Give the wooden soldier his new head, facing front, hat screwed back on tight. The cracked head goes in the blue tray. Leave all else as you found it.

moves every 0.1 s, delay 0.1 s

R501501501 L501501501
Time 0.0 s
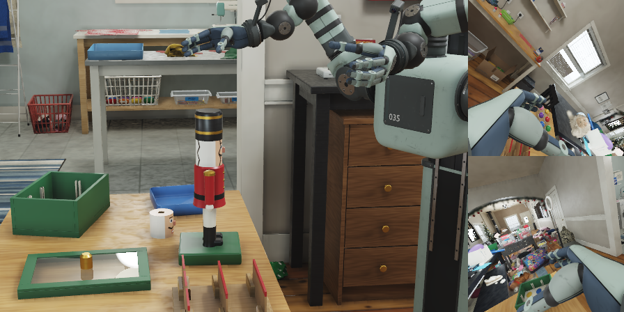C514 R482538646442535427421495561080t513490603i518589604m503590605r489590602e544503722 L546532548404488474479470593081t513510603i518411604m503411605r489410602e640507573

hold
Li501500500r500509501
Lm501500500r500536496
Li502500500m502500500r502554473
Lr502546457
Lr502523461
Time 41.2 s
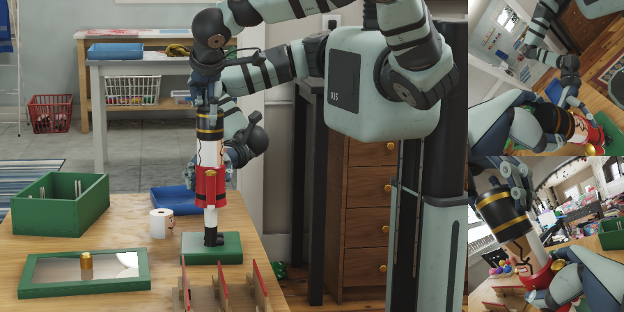C514 R488594572505525403400500495050t513508605i518571605m504572606r490572602e486566678 L487564572500600500523500403045t512490604i520432605m505433605r492466550e560498528

L502501501499443500500e515489503
L502501501500443501500
L502501501499444501500
L502501501499444500500r500499499
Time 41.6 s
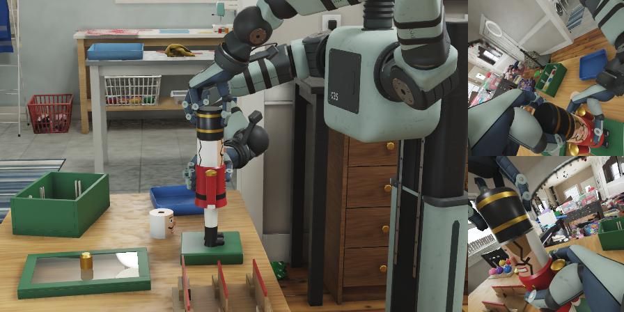C514 R488594572505525403400500495050t513508605i518571605m504572606r490572602e486566678 L487564572501600500588500453045t512490604i520432605m505432605r492465548e568494528

L501502501499443500500
L501501501499443500500
L501501501499443500500
L501501501499445500500e466502558
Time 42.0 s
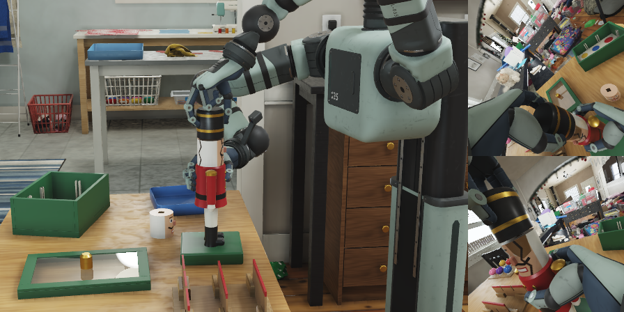C514 R489594572505525403400500495050t513508605i518571605m504572606r490572602e486566678 L487564572500600500589500545045t512490604i520432605m505432605r492464547e560482551

L501501501500455500500
L502501501500467500500t502484498i499507500m500508499e481507535
L502501500500482500500t501495500i500502500m500503500
Lt500501500i500500499m500500499
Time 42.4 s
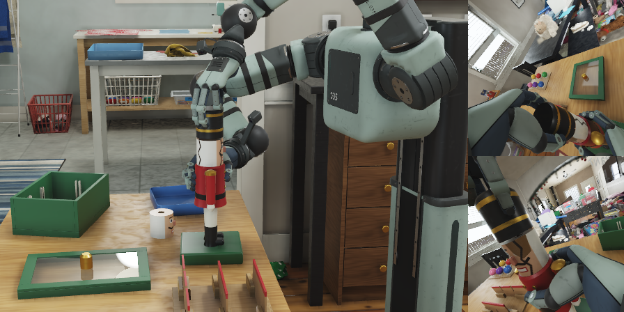C514 R488594572505525403400500495050t513508605i518571605m504572606r490572602e486566678 L487564572500600500542500591045t512489604i520431605m505432605r492464547e550483571

Li500500499m500500499
L502502500500503499500t500501500i500499500m500499500
Rt503533492r499495500 L501501500500520499500
L501501499500539500500t500503500i500497501m500497500
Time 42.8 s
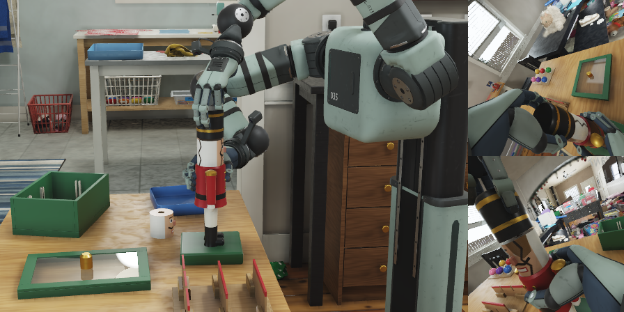C514 R488594572505525403400500495050t513508605i518571605m504572606r490572602e486566678 L487564572500600500539500592049t512491604i521430605m504430605r492464547e549484572

L503501498501551500500
L503501499501556500500i500499500
L502501500501558500500t501501500r500501504
L501501500500559500500m501500500r500502505
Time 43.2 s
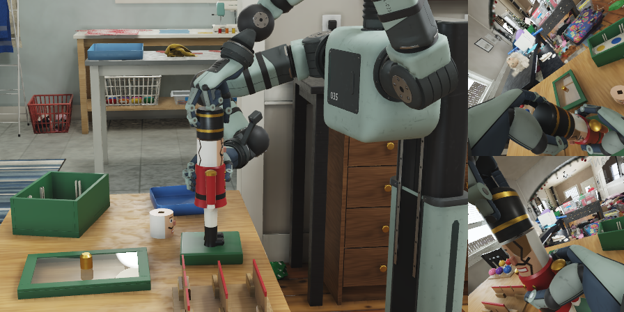C514 R488594572505525403400500495050t513508605i518571605m504572606r489572602e486566678 L487564572501600500589499545054t512494604i521427606m504427605r492464547e560482553

L501501499501559500500t501500500i499500500r500502506
L501501499501560500500r500501505
L501501499501560500500r500500504
L501501499501560500500
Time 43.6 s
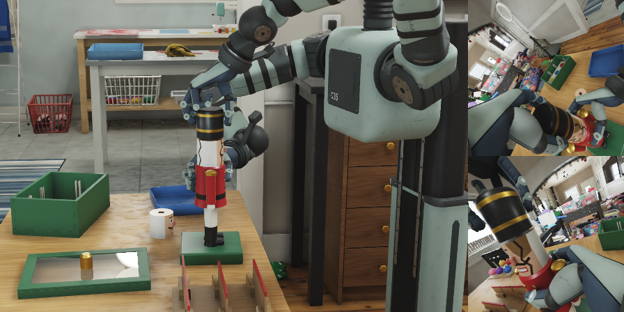C514 R488594572505526403400500495050t513508605i518571605m504572606r489572602e486566678 L487564572500600500591500459054t512494604i520428605m505427605r492466553e568492530

L501501499500560500500
L501501499500560500500
L501501499500559500500
L501501500501559500500
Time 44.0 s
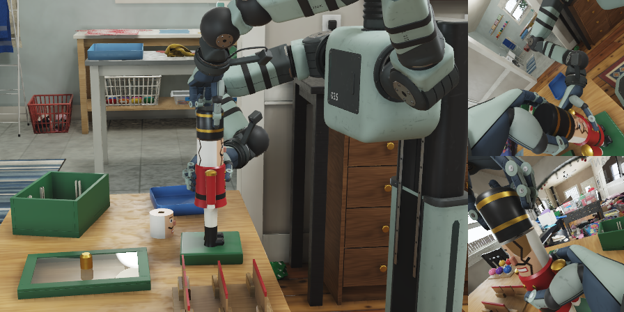C514 R488594572505526403400500495050t513508605i518571605m504572606r489572602e486566678 L487564572500600500536500407054t513494604i520428605m505427605r492466555e559497530

L502501500501559499500
L502501499500558499500
L502501499500554500500
L503500499500546500500
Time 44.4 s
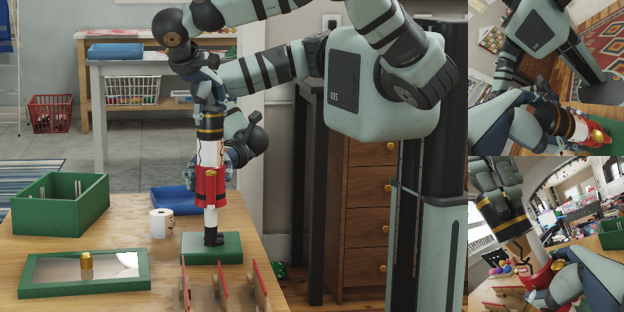C514 R488594572505525403400500495050t513508605i518571605m504572606r489572602e486566678 L487564572500600500440500420054t513494604i520428605m505427605r492466555e541498546

L503500499500527499500
L502501499500509500500
L502502498500501500500
L502501499
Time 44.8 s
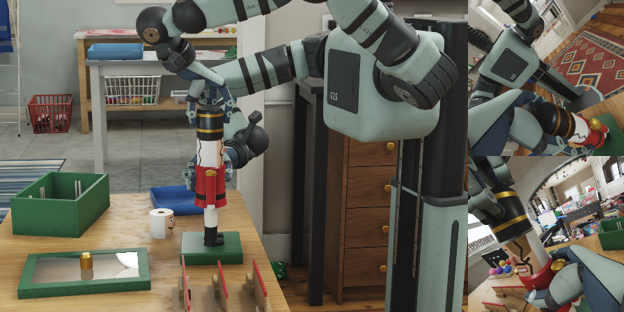C514 R488594572505525403400500495050t513508605i518571605m504572606r489572602e486566678 L487564572500600500412500453054t513494604i520428605m505427605r492466555e536499556

L502501500
Rt502533492m500490498r501495500
hold
Lt500496500i500503500m500503500
Lt500493500i500506500m500507500
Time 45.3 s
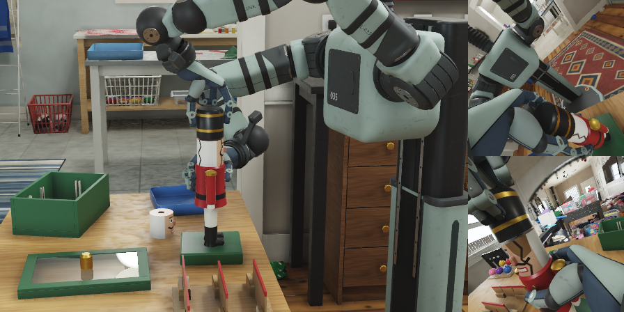C514 R488594572505525403400500495050t513508605i518571605m504572605r490572602e486566678 L487564572500600500412500453054t513494604i520428605m505427605r492466555e536499556

L502501500500500501500t500495500i500509500m500510500
Lt500499500i500499500m499500500
Lt500493500i500502500m500502500
Lt501484498i499505499m500505498r500500498
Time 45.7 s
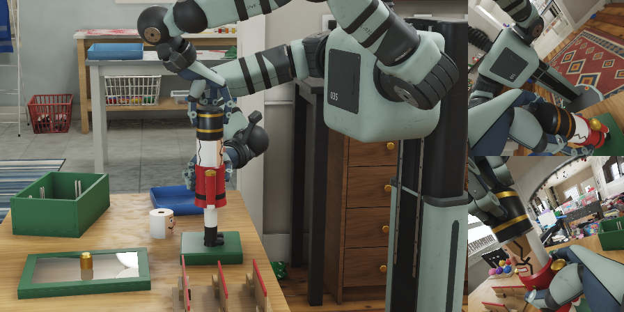C514 R488594572505525403400500495050t513508605i518571605m504572605r490572602e486566678 L487564572500600500412500453048t513492604i520431606m505432606r492466555e536499556

L502501499500494500500t501478497i499510499m500510498
L502501500500483500500t501480497i499510499r500500497
L502500500500468500500t501479496i499511499m500511498
L502501500500454500500r500500498
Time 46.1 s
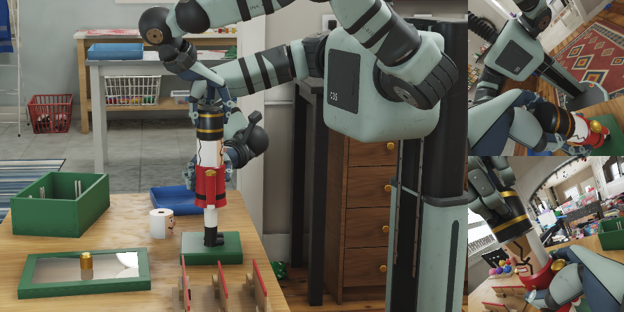C514 R488594572505525403400500495050t513508605i518571605m504572605r490572602e486566678 L487564572500600500422500438046t513489605i520431605m505431605r492466553e537499553

L503501500500446501500r500500498
L503501500500444501500r500500498e534500458
L502501501500444500500
L502501500500444500500t502478496m500509498r500500498
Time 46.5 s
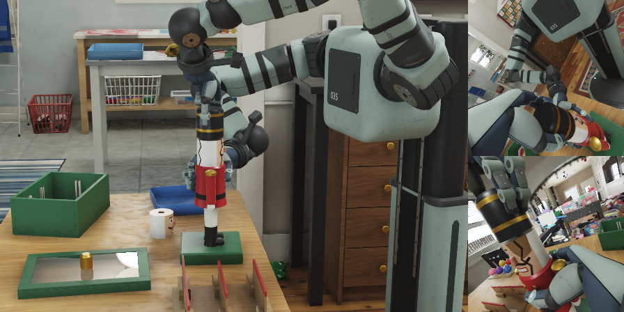C514 R488594572505526403400500495050t513508605i517571605m503572605r490572602e486566678 L487564572500600500491500400045t512490604i520432605m505432605r492466550e550497537

L502501501500444501500
L502501501500444501500
L502501501500444500500t504478496r500499498
L501501501500444500500e509486511
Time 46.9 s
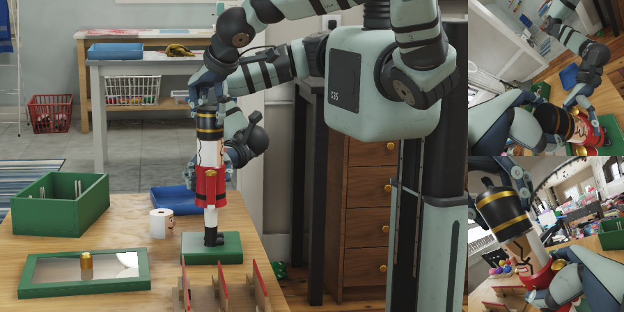C514 R488594572505526403400500495050t513508605i517571605m503572605r490572602e486566678 L487564572500600500569500427045t511490604i520432605m505432605r492466549e565497526

L501501501499444500500
L502502501499443500500
L502502501499443501500r500499499
L501502501499443501500
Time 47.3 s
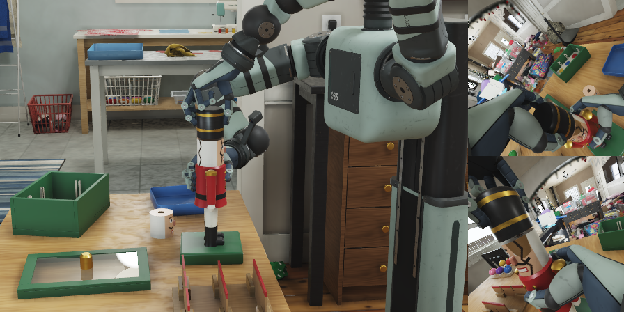C514 R488594572505525403400500495050t513508605i517571605m503572605r490572602e486566678 L487564572500600500600500504045t513489604i520431605m505432605r492465547e566488535

L501502501499443500500e468487565
L501501500500443500500
L501501500500449500500
L502502501499461500500
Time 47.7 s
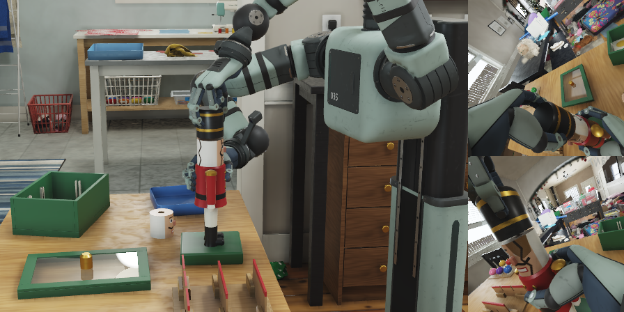C514 R488594572505525403400500495050t513508605i518571605m503572605r490572602e486566678 L487564572500600500571500570045t513489604i520431605m505432605r492464546e556482561

L502501501499475500500
L502500500500489500500
L502499499
L502497499
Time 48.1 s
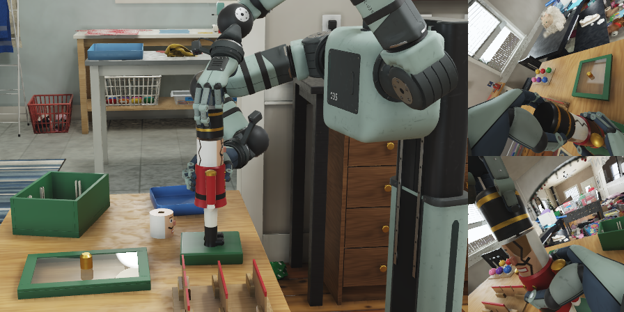C514 R488594572505525403400500495050t513508605i518571605m503572605r490572602e486566678 L487564572500600500537500593045t513489604i520431605m505432605r492464546e549484573

L501497500
hold
hold
Lt500479496
hold
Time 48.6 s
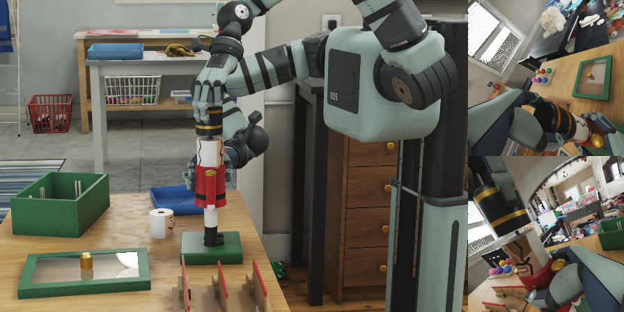C514 R488594572505525403400500495050t513508605i518571605m503572605r490572602e486566678 L487562573500600500538500593045t514489604i520431605m505432605r492464546e550483573

L502500499
L502498499
Rt500517498i500491500m500495500r500497500 L502495499
Rt500499500i500500501m500499500r500500501 L502491500
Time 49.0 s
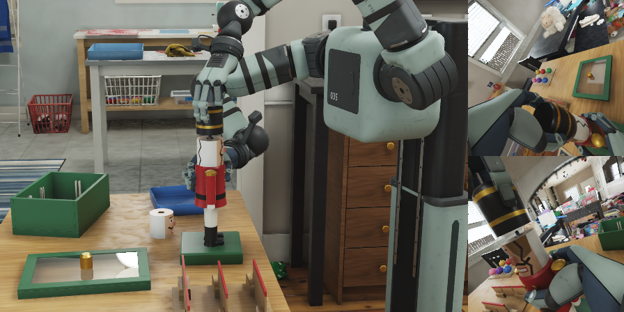C514 R488594572505525403400500495050t513508605i518571605m503572605r490572602e486566678 L487562572500600500538500593045t513489604i520431605m505432605r492464546e550483573

R502501500i500501500m500501500r500501500 L503489498500502500500
R502500502r500501500 L504488495499505500500e510493501
R502499507t500501500i500501500m500501500r500501500 L506489491498511500500
R502497515t500500499i500501500m500501500r500502500 L508491487497518500500
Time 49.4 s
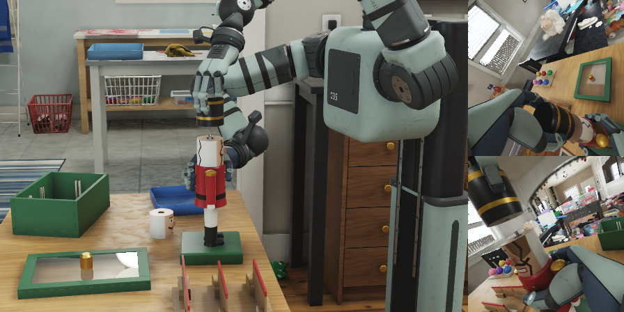C514 R488594572505525403400500495054t513506605i518572605m503573606r490573603e486566678 L488558572500600500540500592045t513489604i520431605m505432605r492464546e554481573

R501494522t500496500i500505500m500505500r500505500 L510494483496523500500
R500492528t500492500i500507500m500508500r500508500 L511496480496527500500e523497462
R500487528501498503500t500495500i500505500m500505500r500505499 L512497478495529500500e522504450
R501479522503495506500t500497500i500503500m500504500r500504499 L512498477495529500500e522512443
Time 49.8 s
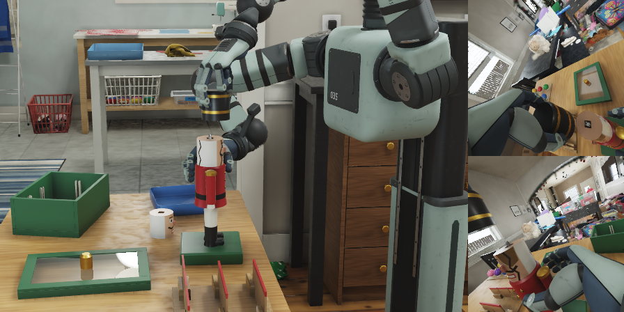C514 R488591580505525403400500495059t513504604i518576605m503576606r490576603e486564687 L490554566499600494564505576045t513489604i520431605m505432605r492464546e564478561

R502467513505491511500i500499500m500501500 L512498477495529500500e523519440
R503456503508486515500m500499500r500500501 L512497478495529500500e525526441
R503450497510483519500r500498500 L512497478495530500500e527534443
R503449494511482521500t500501500 L513497478495530500500e527542446
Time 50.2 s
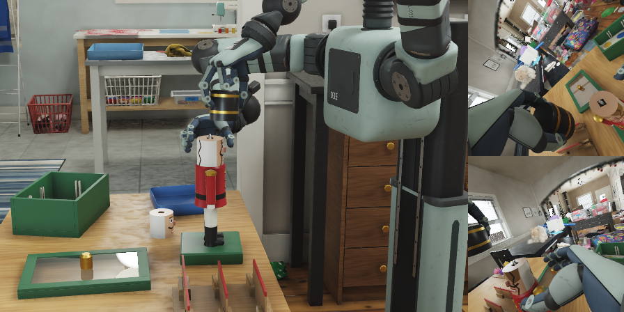C514 R488577588513534407403486481068t513499604i518579605m503581606r489582602e486545699 L495552555494599487593510536045t513489604i520431605m505432605r492464546e574485535

R503457493512481522500 L513497477495530500500e527545454
R502469492512481523500 L512497477495529500500e525545463
R502482491512480524500 L511497478494529500500e522542472
R503494491513479524500 L511497478494530500500e520535480
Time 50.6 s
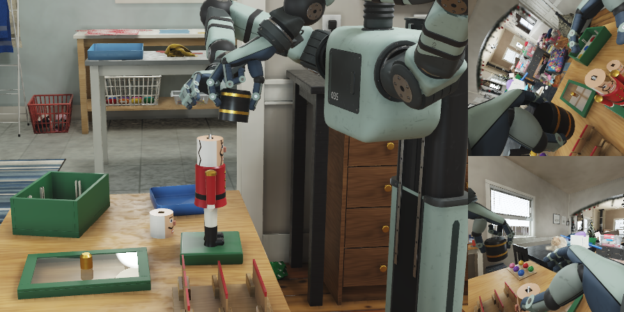C514 R489559585523555420421462452066t513500604i518579605m503579606r490579602e492521703 L500551545487598484599511491045t513489604i520431605m505432605r492464546e587505514

R504501490513479525500 L512497477495530499500
R504503490512479525500 L512497477495530500500
R505504490512479525500 L512497479495528500500
R505504490512479525500 L510497481495525500500
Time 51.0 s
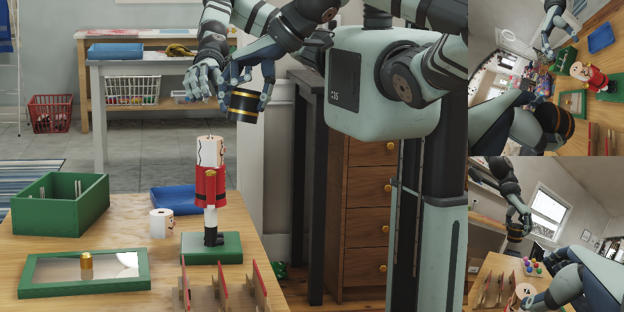C514 R489558582521577440457452423066t513500604i518579605m503579606r490579602e494512697 L504549535480597484585509449045t513489604i520431605m505432605r492464546e595518507

R505504490512479524500 L508498486496519500500
R505504490512480524500 L506499491497513500500
R505504491512480525500 L504500495498507500500
R506504491512479525500
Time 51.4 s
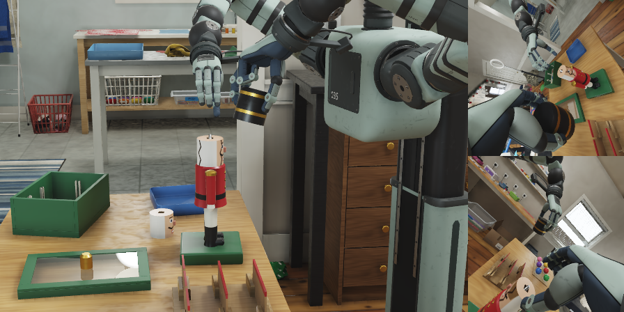C514 R490560578506592461501461408066t513500604i518579605m503579606r490579602e496503686 L506548528475596485566506425045t513489604i520431605m505432605r492464546e596520507

R506505491512480523500 L502500500
R506505492510482520500 L502500500500500500500
R505504494508486516500e511491479
R503503497505491511500
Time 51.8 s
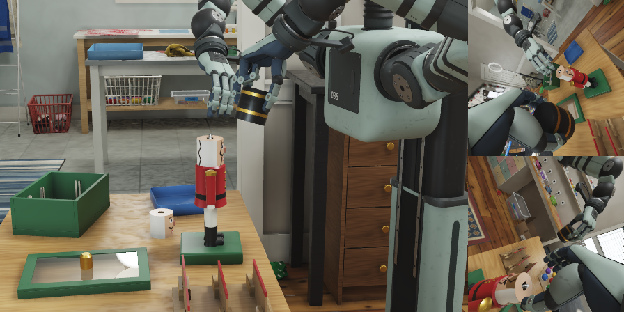C514 R491562575485596475536481408066t513500604i518579605m503579606r490579602e502495673 L507548528475596485565505424045t513489604i520431605m505432605r492464546e596520507

R502502499503495506500
hold
R501500501500500501500
hold
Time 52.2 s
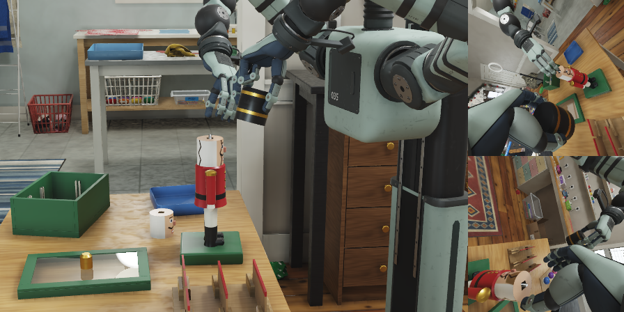C514 R492563574475594479549494413066t513500604i518579605m503579606r490579602e505493669 L507548528475596485565505424045t513489604i520431605m505432605r492464546e596520507

hold
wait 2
R500501501 L500501502
hold
hold
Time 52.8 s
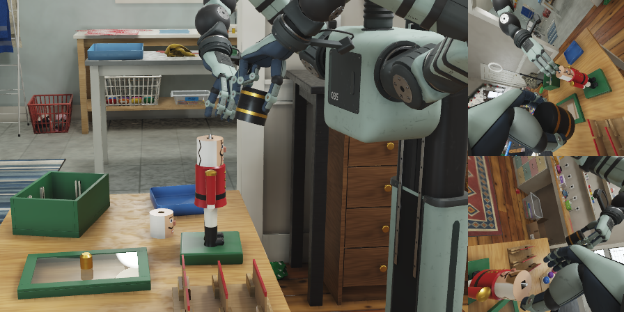C514 R491563574474594479549494413066t513500604i518579605m503579606r490579602e505493670 L507548528475596485565505424045t513489604i520431605m505432605r492464546e596520507

hold
R501503501
R500507501500501500500t500502500i500499500m500499500r500498500
R498512500t500504500i500496500m500496500r500496500
R497517499500501500500t500506500i500497500m500499499
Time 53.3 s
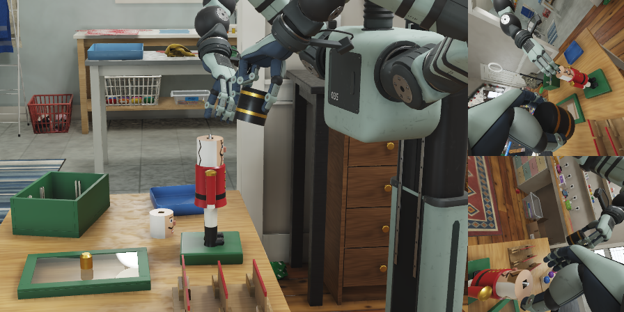C514 R491564574474594479548494413066t513500604i518578605m503579606r490579602e504494670 L507548528475596485565505424045t513489604i520431605m505432605r492464546e596520507

R496520499t500502500i500499500m500499500r500499500
R496522499500501500500t500501500i500499500r500499500
R496521499500502500500m500497500
R497519499t500502500m500498500r500498500
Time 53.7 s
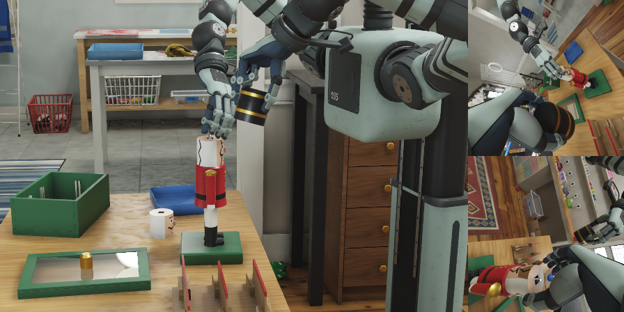C514 R489571574474594480547494412059t513505604i518576605m503577605r490576602e502497667 L506548528475596485565505424045t513489604i520431605m505432605r492464546e596520507

R498513500t500506500i500496500m500495500r500495500
R499508501t500509500i500493500m500493500r500492500
R501504500t500511500i500490500m500490500r500489500
R501502500t500510500i500489500m500489500r500489500
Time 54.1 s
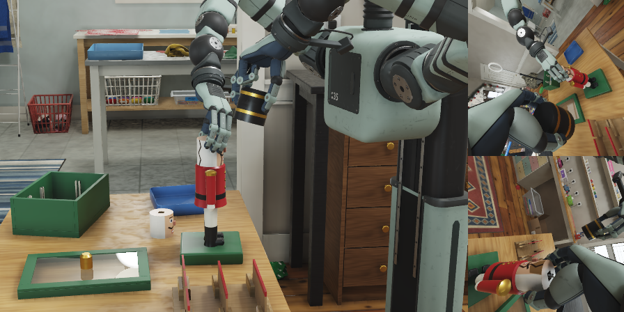C514 R487578573474594480546494411051t513509604i518572605m503573605r490571602e500500665 L506548528475596485565505424045t513489604i520431605m505432605r492464546e596520507

Rt499500500i500499500m500498500r500497500
R501501501500501500500t500509499i500497500
Rt501518497i500492499m500498499
Rt502524495i500488498m500495498
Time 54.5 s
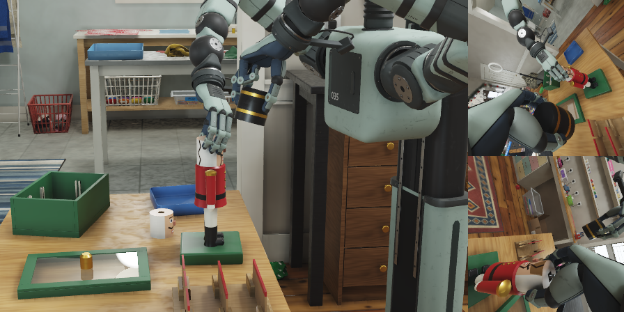C514 R488578573474594480545494411046t513511605i518569606m503569606r490564602e500500665 L507548528475596485565505424045t513489604i520431605m505432605r492464546e596520507

R501501501m500494498
Rt502523495i499485498m500491498r500498500
hold
hold
R501498500
